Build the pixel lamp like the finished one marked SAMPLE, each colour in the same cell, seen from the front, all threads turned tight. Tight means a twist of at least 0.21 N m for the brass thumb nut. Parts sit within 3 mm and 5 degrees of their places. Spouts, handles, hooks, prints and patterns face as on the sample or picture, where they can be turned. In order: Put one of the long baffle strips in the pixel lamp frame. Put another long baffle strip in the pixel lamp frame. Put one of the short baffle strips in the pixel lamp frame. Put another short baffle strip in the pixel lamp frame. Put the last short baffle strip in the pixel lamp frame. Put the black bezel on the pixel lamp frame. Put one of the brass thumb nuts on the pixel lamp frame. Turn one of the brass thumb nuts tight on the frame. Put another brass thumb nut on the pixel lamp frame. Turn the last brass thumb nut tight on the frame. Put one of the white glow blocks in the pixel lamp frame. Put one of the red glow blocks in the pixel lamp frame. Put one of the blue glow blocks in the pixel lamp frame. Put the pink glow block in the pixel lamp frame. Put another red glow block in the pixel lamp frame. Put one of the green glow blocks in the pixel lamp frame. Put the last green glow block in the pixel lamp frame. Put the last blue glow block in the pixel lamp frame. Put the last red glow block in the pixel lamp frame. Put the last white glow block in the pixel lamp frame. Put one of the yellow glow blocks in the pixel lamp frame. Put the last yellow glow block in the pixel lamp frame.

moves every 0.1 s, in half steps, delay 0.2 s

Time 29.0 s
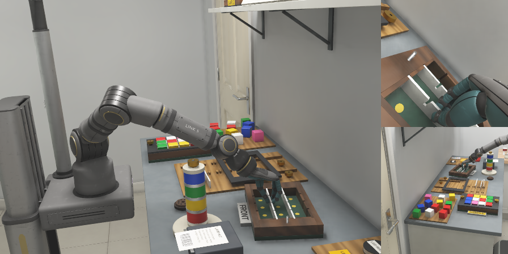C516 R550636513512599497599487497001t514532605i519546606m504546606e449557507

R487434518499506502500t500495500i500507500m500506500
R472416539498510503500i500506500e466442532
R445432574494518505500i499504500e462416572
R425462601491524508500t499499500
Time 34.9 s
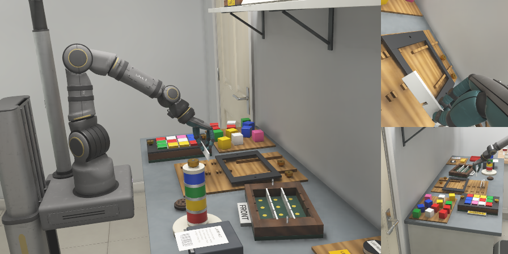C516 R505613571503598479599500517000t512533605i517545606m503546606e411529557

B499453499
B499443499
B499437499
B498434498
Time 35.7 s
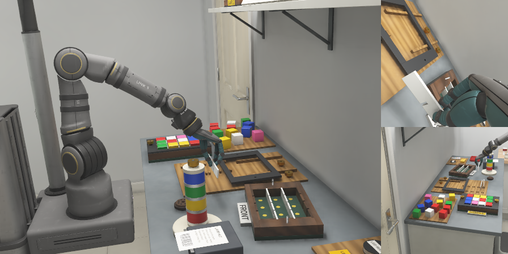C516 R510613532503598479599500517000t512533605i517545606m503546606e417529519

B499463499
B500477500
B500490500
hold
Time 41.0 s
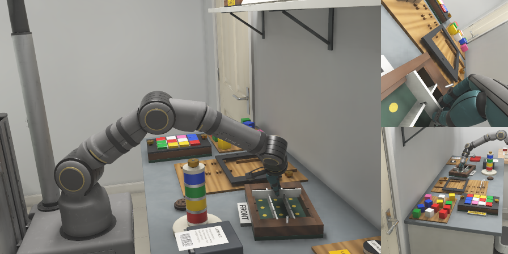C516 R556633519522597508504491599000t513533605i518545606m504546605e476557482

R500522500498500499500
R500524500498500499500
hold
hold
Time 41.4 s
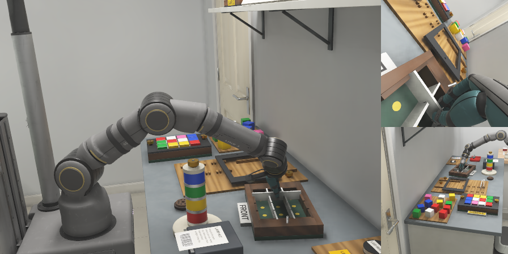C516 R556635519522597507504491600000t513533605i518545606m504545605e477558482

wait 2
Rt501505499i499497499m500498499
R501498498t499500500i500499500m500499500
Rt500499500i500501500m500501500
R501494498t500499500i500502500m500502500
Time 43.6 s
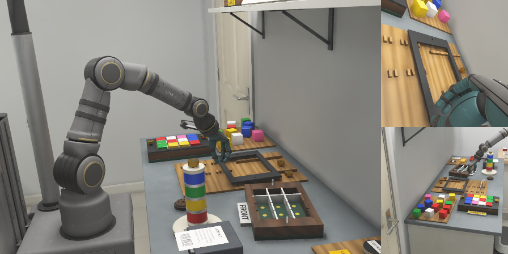C516 R515621562495599487580511558013t513527604i518552606m504552605e441536510

R410512595505558514500e450532568
R423528580504550511500
R450542550504534508500
R475544527
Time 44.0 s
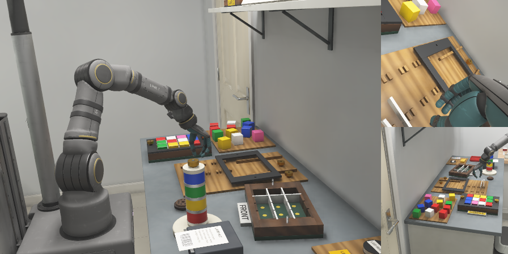C516 R497622581483598493595518525013t513527604i518552606m504552605e431539522

R494532505
hold
hold
hold
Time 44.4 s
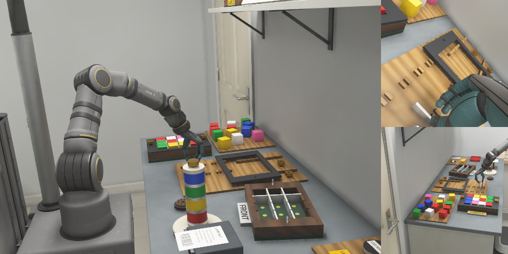C516 R492628586480598497597520515013t513527604i518552606m504552605e428544529

hold
hold
R502498497
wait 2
R501512498
R501524498
R501534498
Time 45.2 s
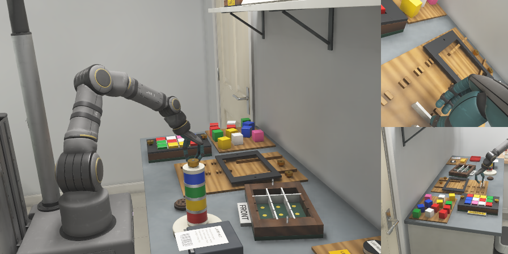C516 R492629586480598497597520515013t513527604i518552606m504552605e428544529

R501534498
R501530498
R501524498
hold
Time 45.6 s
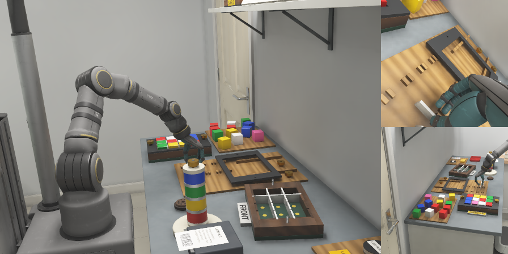C516 R492634586480598497597520515013t513527604i518552606m504552605e429546531

hold
hold
hold
Rt500505500i500494500m500495500
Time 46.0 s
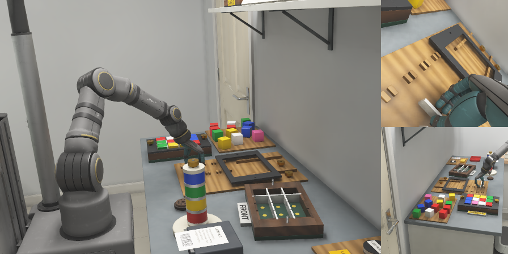C516 R492637586480598497597520515013t513527604i518552606m504552605e429547532

hold
Ri500493499m500494499
Rt500504500i500493499m500494499
Rt500504500m500495500
Rt500500499i499499500m500497500
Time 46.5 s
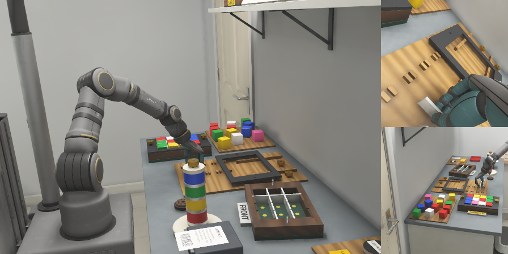C516 R492637586480598497597520515003t513531604i518546606m504547605e429547532

Rt500505498i499498498m500500499
Rt501509496i499495497m500499498
Rm500500499
Rm500499499
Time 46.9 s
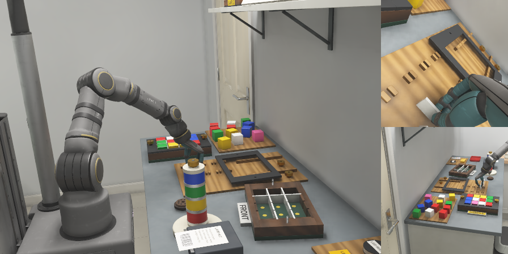C516 R492637586480598497597520515001t513531604i518544605m504545605e429547532

Rt501507498m500498499
hold
hold
R501484498
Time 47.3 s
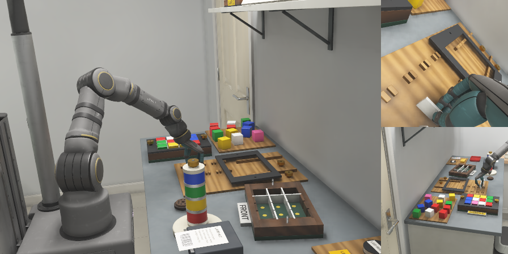C516 R492637586480598497597520515000t513532604i518544605m503546605e429547532

R501468498
R502440497
R506422492500498500500
R521412468499486502500
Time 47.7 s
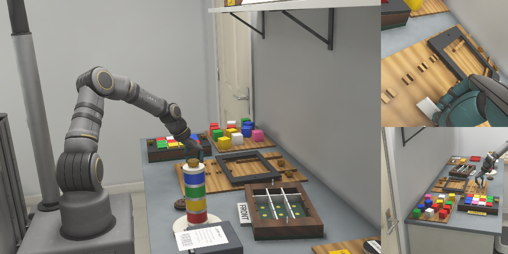C516 R492634586480598497597520515000t513532604i518544605m503546605e429546531

R541418441499470502500
R561444411497454500500
R574472393498446499500
R578492384497442500500
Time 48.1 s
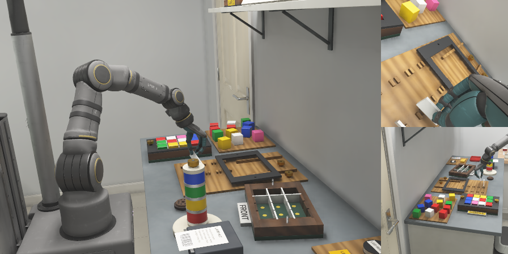C516 R497619580480598494594521525000t513532604i518544605m503546605e430540523

R581498381497440500500
R581498381497438498500
R581500381497438498500
R581498381498438496500
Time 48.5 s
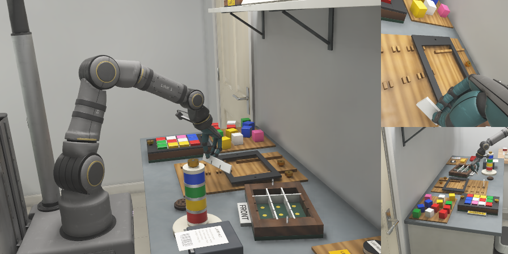C516 R510617559483598486580521556000t513532604i518544605m503546605e438535510

R581500381498438499500
R581498381500438497500
R579500379500438497500e571530478
R580500378500438497500
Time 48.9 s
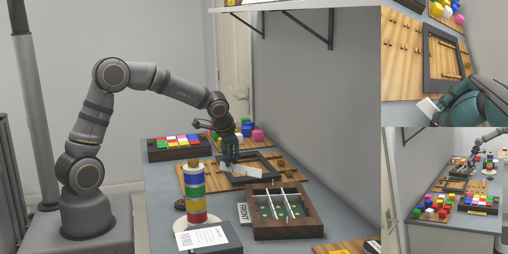C516 R525617538491598480554521582000t513532604i518544605m503546605e447536503

R578504381498440496500
R570520395498446496500
R556538414500456497500
R535548446498472499500
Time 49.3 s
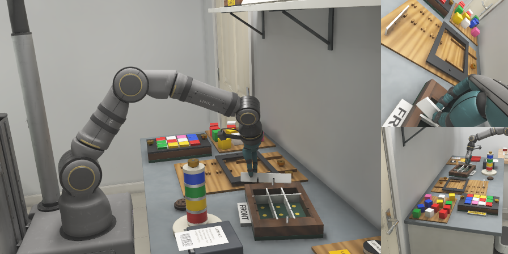C516 R539617517501598479521521596000t513532604i518544605m503546605e460542498

R516546475
R505530494
hold
R500504500501500498500
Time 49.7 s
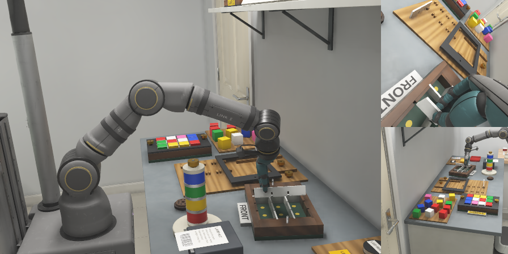C516 R545625508505598479505521598000t513532604i518544605m503546605e470550494

hold
hold
R500498497508500499500
R500498497518500496500t500507498i500496499m500497499
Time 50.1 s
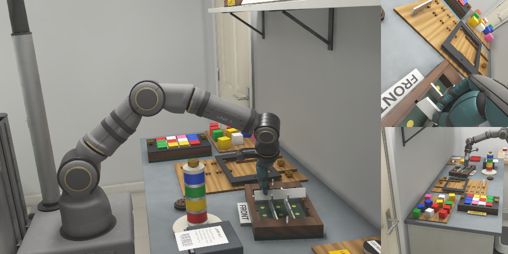C516 R545626508506598479505521598000t513532604i518544605m503546605e470550494

R499500494529502494500
R499500494535502493500
R499500494535502493500
R499498494530502493500
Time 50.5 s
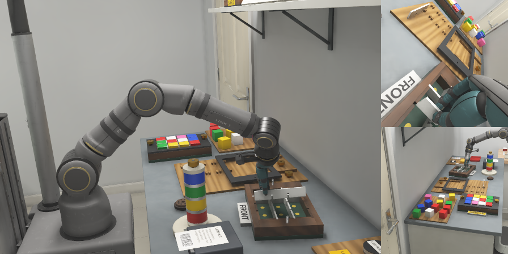C516 R545626508508599490506509599000t512532604i518545605m503545605e470550492

hold
hold
hold
hold
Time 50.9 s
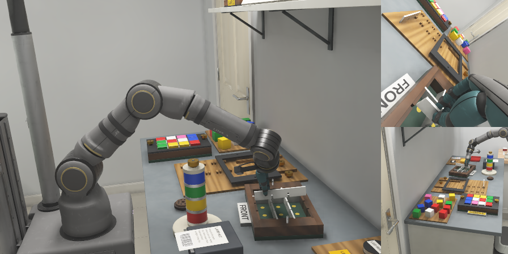C516 R545626508512599506507493600000t512532604i518545605m503545605e470550486

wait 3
R497500500
hold
hold
R500500500
hold
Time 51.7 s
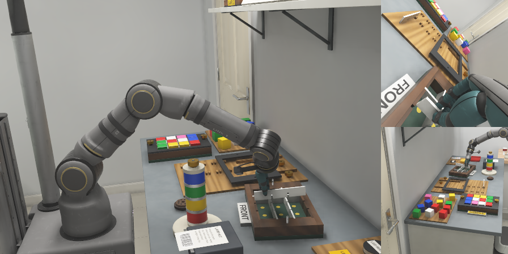C516 R545626508512599506507493600000t512532604i518545605m503545605e470549486

hold
R501504498503500500500
R502508497504498501500
R502510497
R501508498
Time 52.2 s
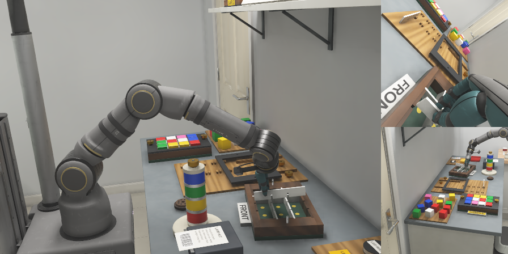C516 R545627508512599507507492599000t512532604i518545605m503545605e470549486

R500510500501500498500
R498512499
R498512499
R498512499
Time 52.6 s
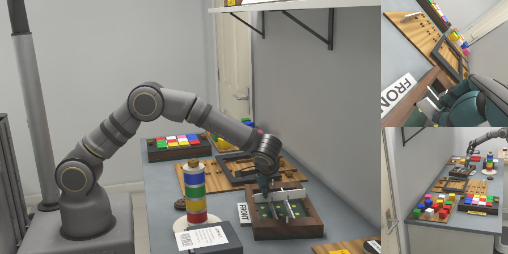C516 R545629508512599508506491599000t512532604i518545605m503545605e471551485

hold
R498506499
R498504499499500504500
R500504500500500507500
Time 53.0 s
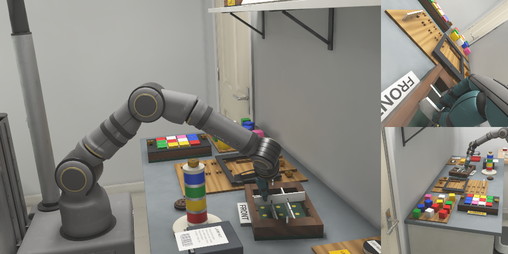C516 R545631508512599509506491599000t512532604i518544605m503545605e472551485

R503504500500500510500
R503504500500500510500
R503502500
Rt501506498i499495498m501496498
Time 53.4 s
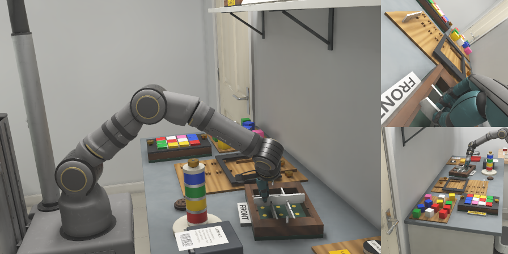C516 R545632508508599509506491599000t512532604i518544605m503545605e473552485

hold
hold
R501508498502500501500
R501516498
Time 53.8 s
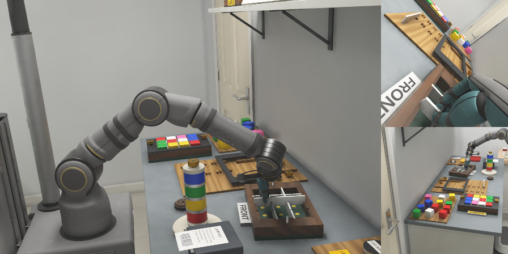C516 R545632508506600508506491599000t513532604i518544605m504545605e474554485

R501522498502502501500
R501520498
R500514500
hold
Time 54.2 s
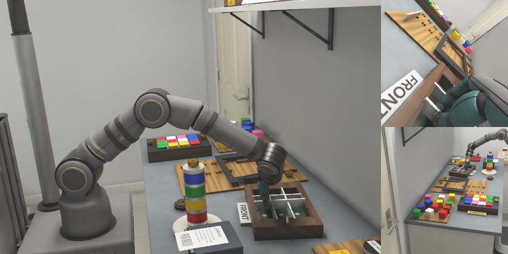C516 R545635508505599509507491599000t513532604i518544605m504545605e475555485

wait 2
Rt500505499i500497499m500498499
R501498498t500502500i500499500m500499500
Rt500499500i500501500m500501500
R501494498t500499500i500501500m500501500
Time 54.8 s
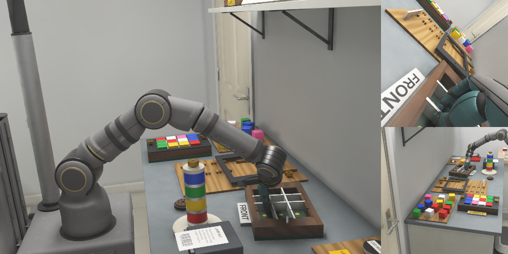C516 R545636508505599509507491599000t513531604i518544605m504545605e475556485

R500480500t500498500i500502500m500502500
R499460502t500498500i500503500m500503500
R490430510494496501500t500496500i500504500m500504500
R477410525487494501500t500498500i500505500m500504500
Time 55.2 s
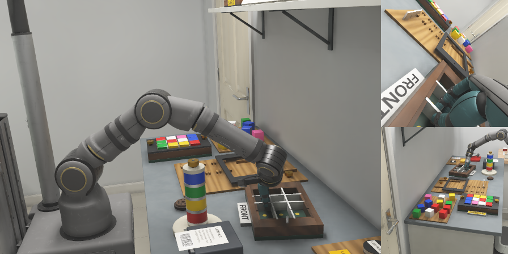C516 R545635508505599509507491599004t513530605i518546605m504546605e475555485

R450416558477498498500t500498500i500504500m500504500
R423440587471508496500i500503500
R403470608475530494500
R397488613485552494500
